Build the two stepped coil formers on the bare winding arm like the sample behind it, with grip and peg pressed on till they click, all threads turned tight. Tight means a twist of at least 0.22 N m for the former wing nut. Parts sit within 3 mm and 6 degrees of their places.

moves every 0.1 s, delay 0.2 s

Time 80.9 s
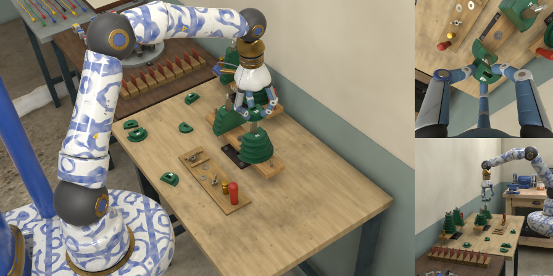C542 R510708504499600500575501566033t500476646i521512646m479512646e441624466

R500517500
R500524500
R500530500
R500526500
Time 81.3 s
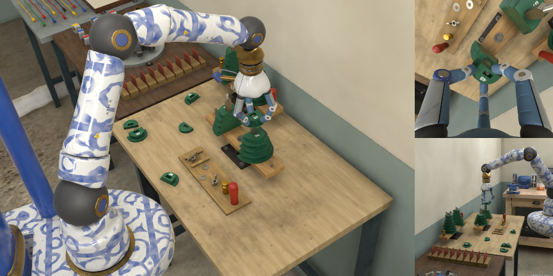C542 R510714504499600500575500566033t500476646i521512646m479512646e442626468

R500516499t500508497i488494495m512495495
R499507499t500503499i496498499m504498499
R500502500t500499500i501500500m499500500
Ri501500500m499500500
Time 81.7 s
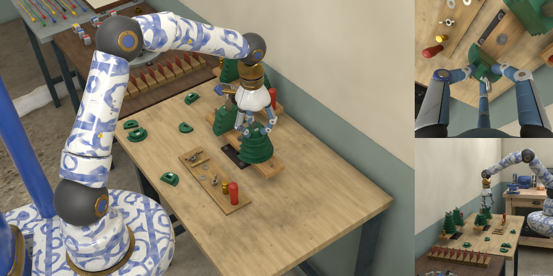C542 R510724504499600500575501566033t500476646i521512646m479512646e444628470

Rt500498500i501500500m499501500
Rt500498500i502501500m498501500
Rt500496500i503502500m497502500
Rt500498500
Rt500498500i502502500
Rt500498500i502501500m499501500
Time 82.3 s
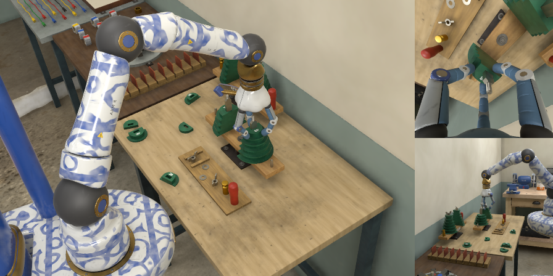C542 R510724504499600500575500566040t500472646i524514647m475514646e444628470

Rm499501500
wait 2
R500489500
R500477500
R499462500e491490492
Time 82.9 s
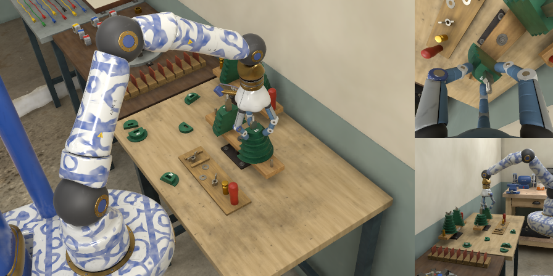C542 R510724504499600500575500566046t500469646i527515647m473515646e444628470

R494453502500502500500e488489491
R477462510500510500500
R460479517500520500500t500498500i502501500m498501500
R450501521499524500500
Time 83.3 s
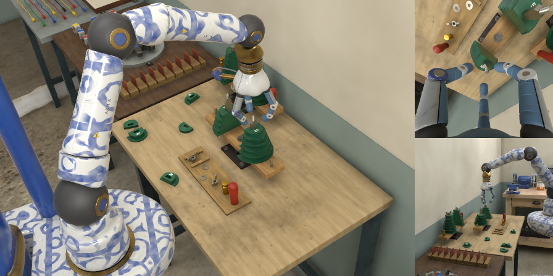C542 R508707505500600501577500563046t500469646i527515647m473516646e438623466

R448518522500525501500
R448526522500525501500
R448527522500525501500
R449526521500524500500e472505511
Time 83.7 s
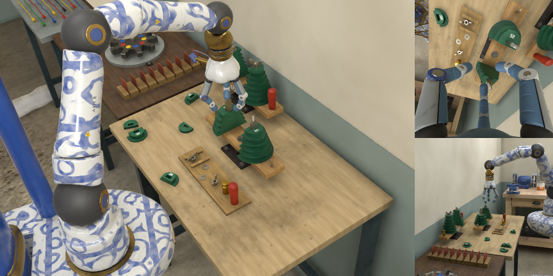C542 R490708513500600500593500537050t500467646i529516647m471516646e429621466

R449527521500525500500
R449526522500525501500
R449526522501525501500
R448527521501525500500
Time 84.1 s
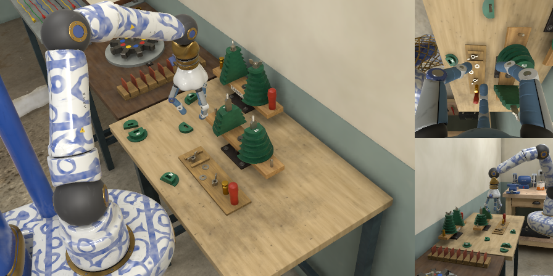C542 R465721525500600499600500496050t500467646i529516647m471517646e414624473

R448527521500525500500
R449527521500524501500
R450527521501524501500e468522513
R453524520501523500500
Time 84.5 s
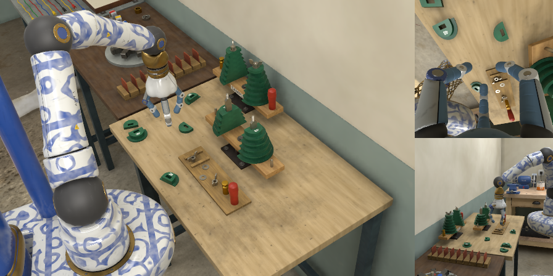C542 R446731534500600499593499463051t500467646i529516647m471517646e404629477

R457522518501521500500
R468517513501516501500
R479511508501510501500
R490505504500505500500
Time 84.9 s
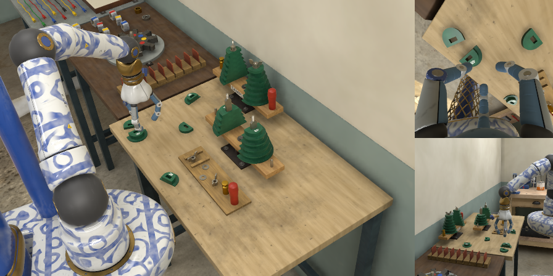C542 R424743545500600500573499432051t500467646i529516647m471517646e390640484

R497501502
hold
hold
hold
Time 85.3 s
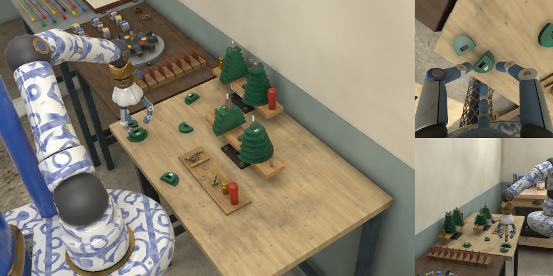C542 R420745547500600499568499427051t500467646i529516647m471517646e388642484

R501506498
R502514498
R502519498500499500500
R501520499t500502500i497499500m502499500
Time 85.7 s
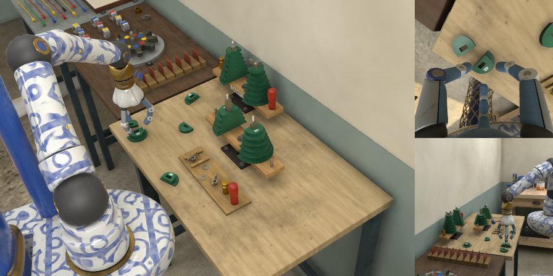C542 R420747546500600500568500427051t500467646i529516647m471517646e388642484

R500515499t500504500i495498500m504498500
R500509499
R501504499t500504501i496497500m504498500
Rt500504501i496497500m504498500
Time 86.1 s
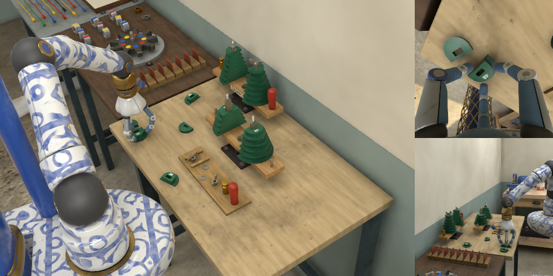C542 R420755546500600500569499428045t500470646i526515647m473515646e389646487

R500500500t500504500i496497500m504498500
Rt500505500i495497500m504498500
Rt500503500i499500500m504498500
Rt500504499i495497498m504498499
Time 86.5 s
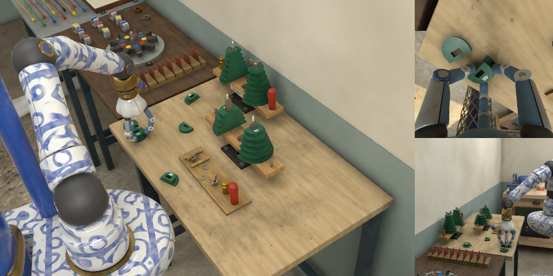C542 R420755546500600500569500428036t500474647i522513647m477513646e389646488

R500498500t500508496i489494494m510494495
R501490500500499500500t500513494i483490491m515490492
R504479500500495500500t500513494m516490492
R512472499500484500500m515491493
R521470498500473500500i485491493e516482492
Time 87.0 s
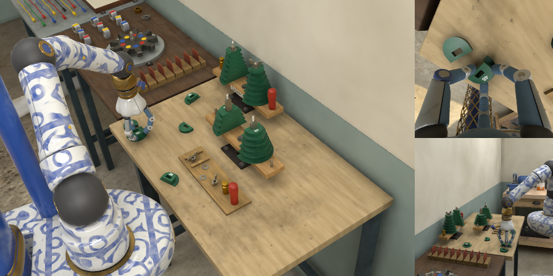C542 R421754546500600500569500428032t500476646i520512646m479513646e389645487

R527474497500467500500
R529478497500464500500m514490493
R529481498500463500500
R529481498500462500500
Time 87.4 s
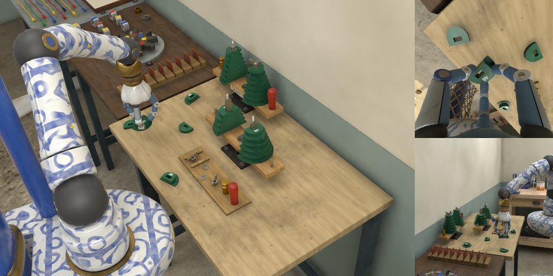C542 R428742545500600500590500457032t500476646i520512646m479513646e396638483

R528480497499462500500
R528480498500463499500
R529480498500463499500e520492495
R529481497499463500500e519494496
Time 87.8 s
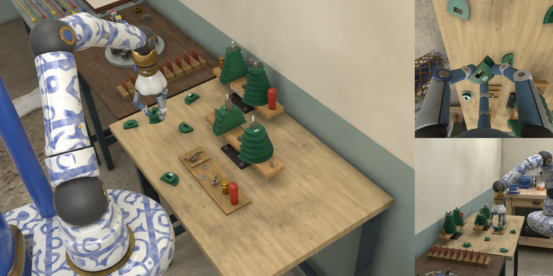C542 R441733543500600500599500512032t500476646i520512646m479513646e407632481

R529481498500463500500
R528481497500462500500
R528480497500463500500
R529481498500463500500
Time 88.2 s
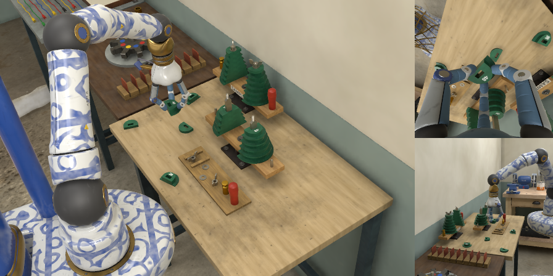C542 R453725542500600500578500563032t500476646i520512646m479513646e416628478

R529481498500463500500
R529480497500462499500
R529480497500462499500e516500497
R528481497499463500500
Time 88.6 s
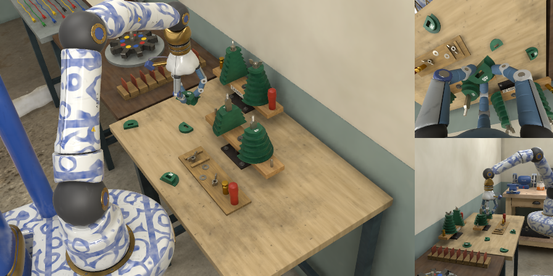C542 R466717540500600500532500595032t500476646i520512646m479513646e426627475

R528481497499462500500
R529481497500463500500
R529482497500463500500
R527486498500465500500
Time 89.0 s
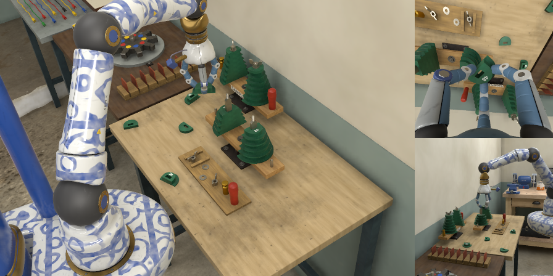C542 R479707538500600499469501595032t500476646i520512646m479513646e436627473

R519499499500475499500m515489492
R510511499500486499500
R503510499
R501503499501499500500
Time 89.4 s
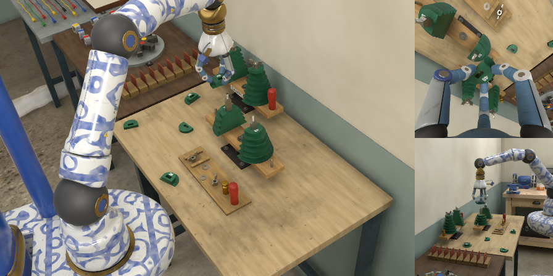C542 R489703537500600499433500575032t500476646i520512646m479513646e442629473

hold
R500499500500500500500
hold
hold
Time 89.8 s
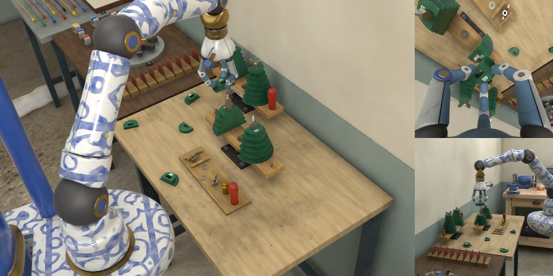C542 R490706537500600500430500571032t500476646i520512646m479512646e442629473

hold
R503503494500501499500
R506507489500502499500
R505507491
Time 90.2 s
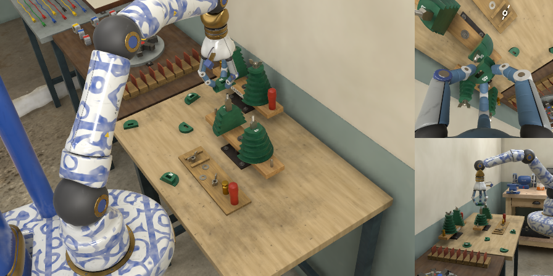C542 R490707536501600500430501571032t500476646i520512646m479512646e442629472

R503508496
R501513500i486491494
R500518500
R500525500e499505507
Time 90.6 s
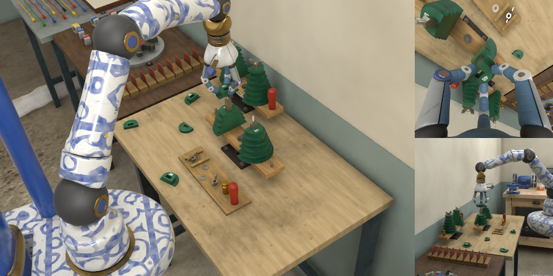C542 R492710534501600500431501572032t500476646i520512646m479512646e442628471

R500530499
R499525500
R500515500t500510496i489493495m511492494
R500507499t500503499i496498499m504497499
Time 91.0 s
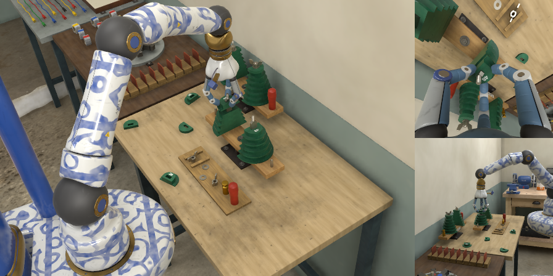C542 R491721533501600499431501572032t500476646i520512646m479512646e443631474

Rt500499500i501500500m499500500
Rt500499500i501501500m499501500
Rt500498500i502501500m499501500
Rt500498500i502501500m498501500
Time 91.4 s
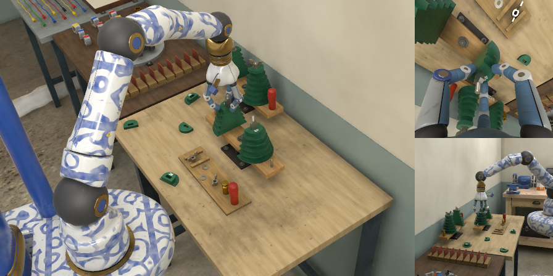C542 R492724533501600500431501572037t500473647i522513647m477514646e444632475

Rt500496500i503502500m497502500
Rt500498500m497501500
Rt500498500i503502500
hold
Rt500499500i502501500
hold
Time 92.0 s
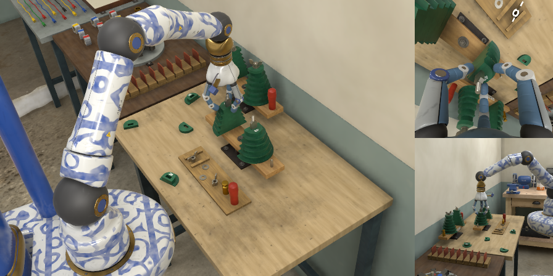C542 R492724533501600500431501572043t500470647i525515647m474515646e444632475

hold
R500492500m499501500
R500483500
R500472500
R500464500
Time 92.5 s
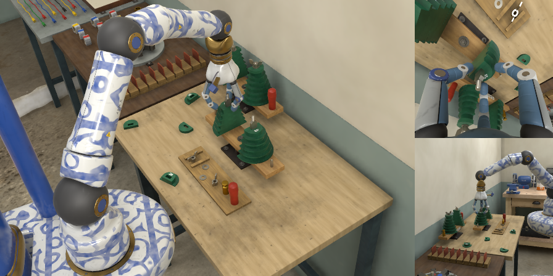C542 R492722534501600500431501572045t500469647i526516647m474515646e443631475

R500460500
R500461500
R500470500500500500500
R500480500
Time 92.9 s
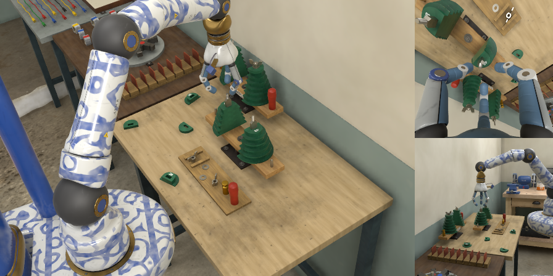C542 R492704533501600500431501572046t500469647i527516647m473516647e442627471

R500491500
hold
R500500500
hold
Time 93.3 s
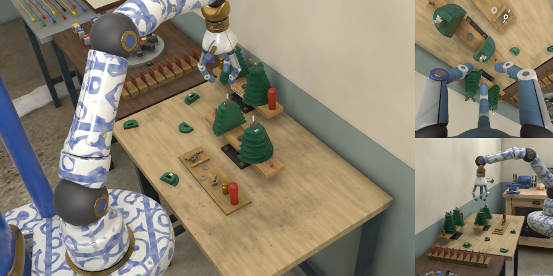C542 R492699534501600500431501572046t500469647i527516647m473516647e442627470

hold
B499506500
B497515500
B495524500
B493529500
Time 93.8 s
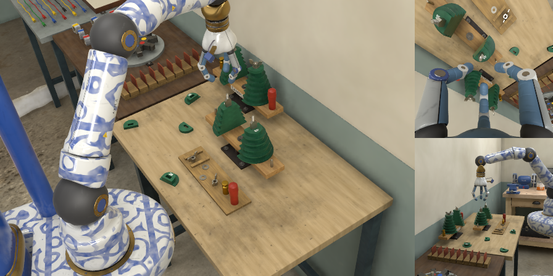C542 R491699535501600500431501572046t500469647i527516647m473516647e441627471

B493530500
B494527500
B496520500
B498511500
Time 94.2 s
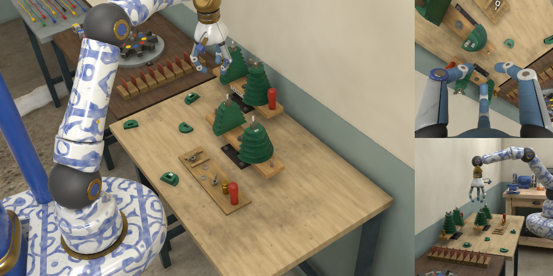C542 R485699547501600500431501572046t500469647i527516647m473516647e436627481

hold
hold
hold
hold
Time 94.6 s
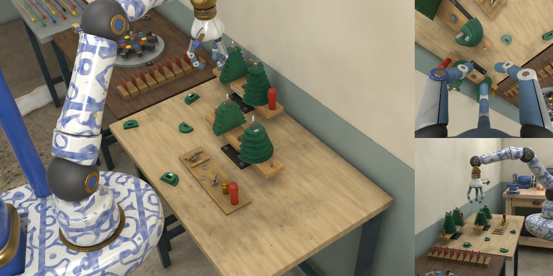C542 R484699550501600500431501572046t500469647i527516647m473516647e434627487

hold
hold
R496508506m501499500
R491517514
R484529524
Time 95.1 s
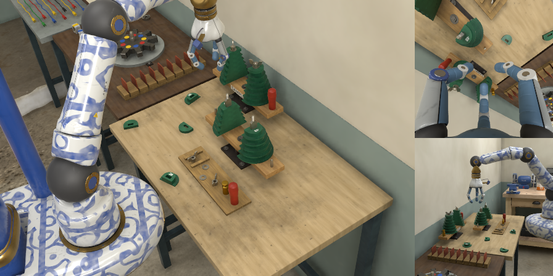C542 R484699550501600500431501572046t500469647i527516647m473516647e434627486

R479538531500499500500
R477544536
R476545538501499501500
R476545538
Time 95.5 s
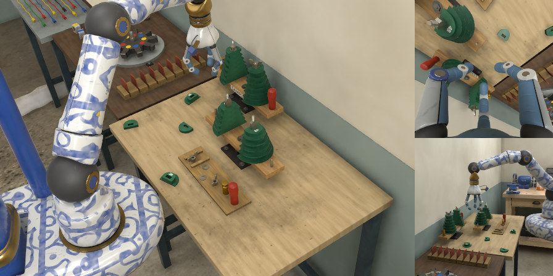C542 R477713562501600499430501572045t500469647i527516647m474515646e434636497

R476545537
R476545536
R478541533501499500500
R483531526
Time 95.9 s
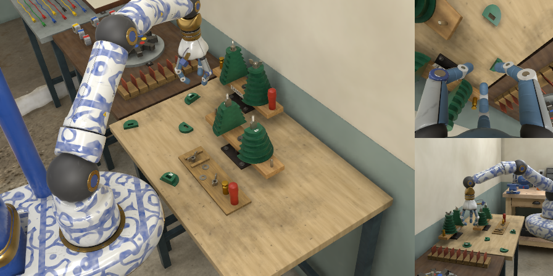C542 R468731577500600499430501571045t500469647i527516647m474515646e434648507

R489520517
R495510508
hold
hold
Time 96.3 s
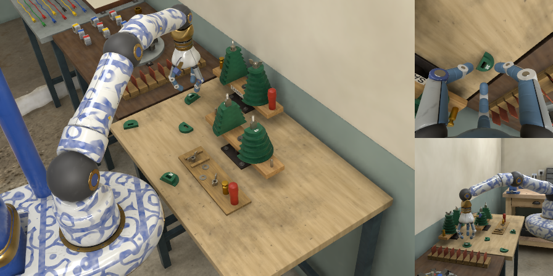C542 R461745588500600500429501570045t500469647i527516647m474515646e432664515

hold
hold
hold
R500506500
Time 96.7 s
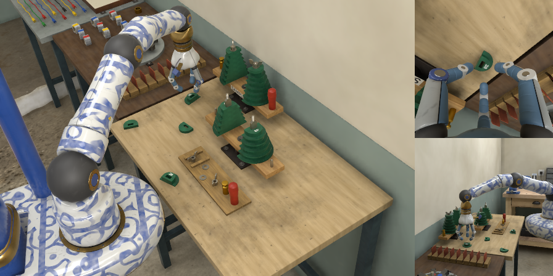C542 R461745589500600500429500570045t500469647i527516647m474515646e432664515

R500513500500499500500
R500519500
R500520500t500503500i498498500m502499500
R500515500t500505500i496497500m504498500
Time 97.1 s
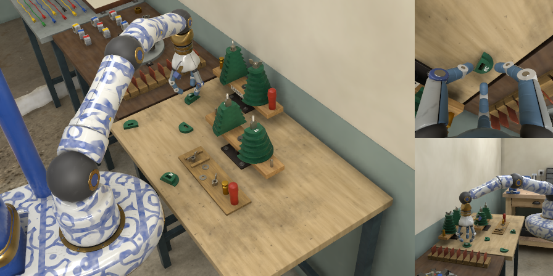C542 R461749589500600500428500570045t500469647i527516647m474515646e433666516

R501509500t500505500i496497500
R500504499t500505500i495497500m504498500
Rt500505500i495498500m504498500
R500499500t500505500i495498500m504498500
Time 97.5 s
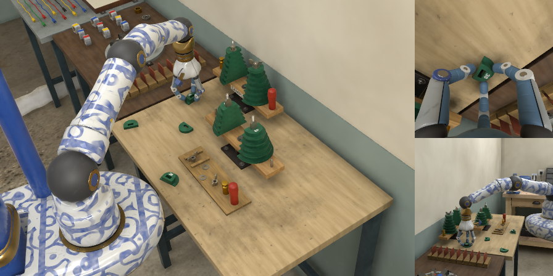C542 R461755589500600500428500570037t500474647i523513647m477513646e433669517

Rt500505500i495497500m504497500
Rt500501500i499499500m501499500
Rt500505498i493495497m507496497
R500498500t500510495i487492493m513492493
R501489499t500513494i483490491m517490491
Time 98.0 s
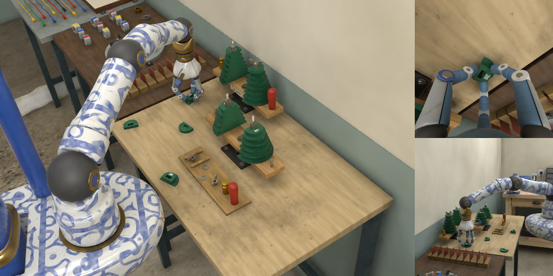C542 R461755589500600500428500570029t500479647i519512647m480512647e433669516

R503478495t500513494m516491492
R511468483500502500500m515491492e499468489
R520460472500504500500e501457482
R526459462499505500500e504454476
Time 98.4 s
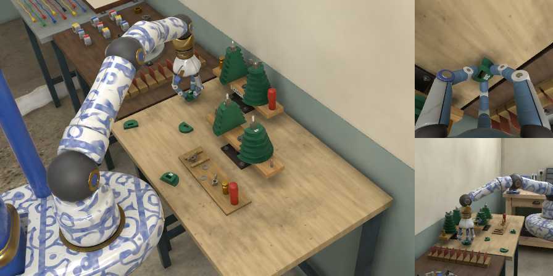C542 R462751588500600500428500570026t500479646i518511646m482511646e433665515

R530461457499506500500
R530462456499506500500
R531462455499506500500
R531463456499506500500
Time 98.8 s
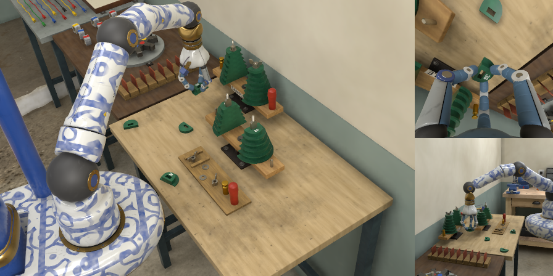C542 R471734573500600501434500575026t500479646i518511646m482511646e434646505

R531463456499507500500
R529463457499506500500
R527466461499505500500
R522474470499504500500
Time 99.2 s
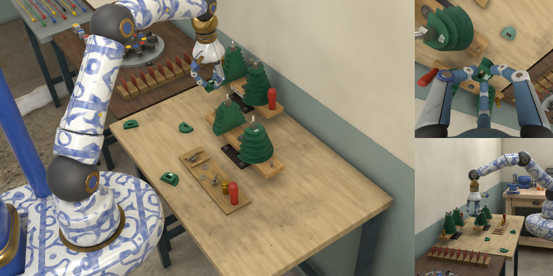C542 R484718554500600501441500581026t500479646i518511646m482511646e436632492

R515484480499503500500
R507492490
hold
R500499500
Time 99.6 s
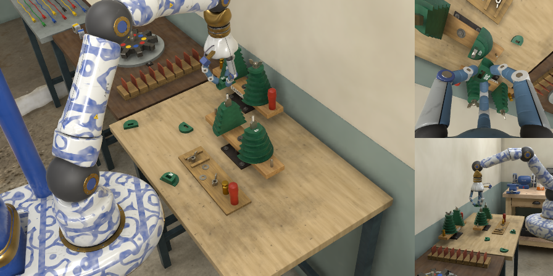C542 R492707540500600500446500584026t500479646i518511646m482511646e437625483

hold
hold
Ri485490492m514490493
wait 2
R500502491499501500500e496498498
R500504483e495495495
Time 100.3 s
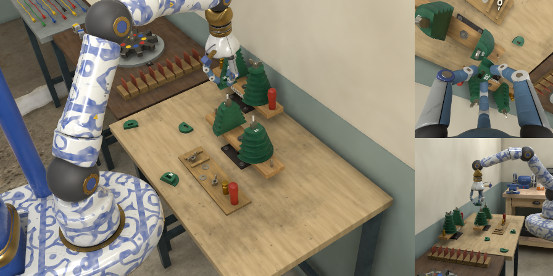C542 R493706539500600500446500584026t500479646i518511646m482511646e437625483

R500505485499500500500
R500506490
R500508496
R500511498
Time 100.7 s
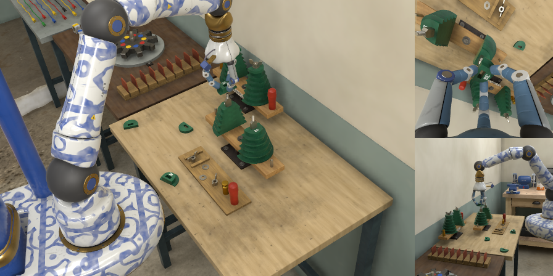C542 R492707534500600499447501585026t500479646i518511646m482511646e436624481

R501518500
R500524500
R500521500
R500514500t500510496i489492494m510493495
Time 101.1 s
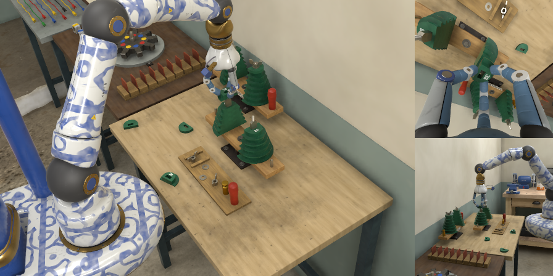C542 R492713533500600498447502585026t500479646i518511646m482511646e436624481

Rt500503499i496497499m504497499
R500501500t500499500i501500500m499500500
Rt500499500i501501500m499501500
Rt500498500i501501500m499501500
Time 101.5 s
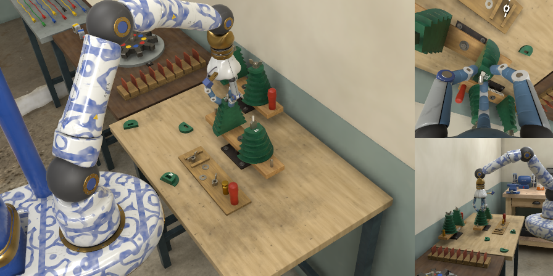C542 R492720533500600498447502585028t500479647i518511647m481511646e438626483

Rt500498500i502501500m498501500
Rt500496500i504502500m496502500
Rt500496500
Rm498501500
hold
